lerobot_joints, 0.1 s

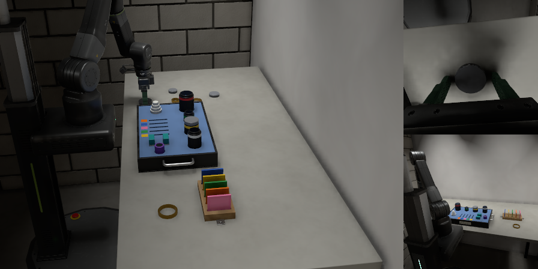R joints -57 43 117 0 20 57, 298 244 15, 0 0 -100, 0 100 0, 79. Torso joints 485. Base. Camera 314 -1698 903, 11 87 -49, 99 -13 -1
{"j1.pos": -56.7, "j2.pos": 42.9, "j3.pos": 117.0, "j4.pos": -0.1, "j5.pos": 20.0, "j6.pos": 57.0, "grip.pos": 72, "t1.pos": 485.4, "forward.pos": 0.0, "left.pos": 0.0, "turn_left.pos": 0.0}

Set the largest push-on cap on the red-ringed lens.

{"j1.pos": -56.8, "j2.pos": 42.9, "j3.pos": 117.0, "j4.pos": -0.1, "j5.pos": 20.0, "j6.pos": 57.1, "grip.pos": 46, "t1.pos": 485.4, "forward.pos": 0.0, "left.pos": -0.1, "turn_left.pos": 0.0}
